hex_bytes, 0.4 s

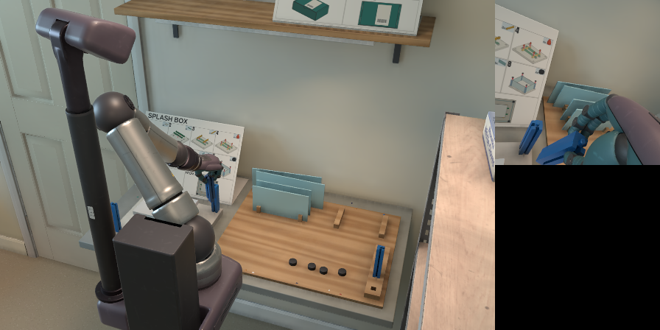R -138 979 1492, 4 97 25, 76 -19 62, 16, tips 16 33 123, 23 64 125, 5 64 125, -10 43 56, -22 42 51. Base. Camera 1202, 0 53 85, 100 1 0

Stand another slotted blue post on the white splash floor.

D5E69E83E810906598FC3800800800800800800800800800800800800800800800800800800
